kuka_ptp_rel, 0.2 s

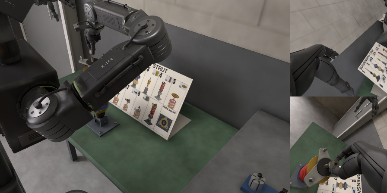R joints 117 12 -90 105 107 -56 14, 365 135 400, 2 -6 -100, 15 99 -6, 6, tips 18 26 104, 17 52 105, 5 37 53, -8 36 47, -18 35 43. L joints 127 107 -96 101 133 -65 -34, 401 452 461, 40 -43 -81, -71 41 -57, 81, tips 13 10 103, 18 -89 104, 3 -90 105, -11 -90 102, -24 -88 86. Torso joints 680. Base. Camera -37 -694 835, 51 63 -59, 78 -63 0

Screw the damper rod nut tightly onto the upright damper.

R: PTP_REL {A1 -0.16, A2 -0.47, A3 0.09, A4 -0.28, A5 0.05, A6 -0.11, A7 -0.25}
R: GRIP(0.0)
